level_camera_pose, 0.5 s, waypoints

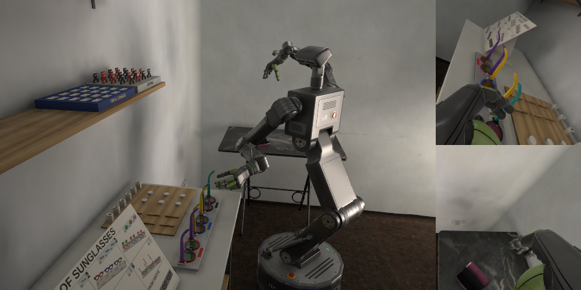R 353 329 2197, 0 100 0, -65 0 76, 96, tips 15 -12 123, 21 106 124, 4 106 125, -13 107 122, -28 104 102. L 14 657 1344, -94 32 9, 8 -5 100, 58, tips 15 -10 124, 24 -84 126, 6 -84 126, -10 -41 66, -21 -39 59. Base. Camera 782, 0 34 94, 100 -1 0
R588582799500600500435500576096t500500500i500500500m500500500r500500500l500500500 L504664586406532509508495600058t500500500i500500500m500500500r500500500l500500500 B500500500

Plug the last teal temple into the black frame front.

L506650576406532509508495600060t500501500i500499500
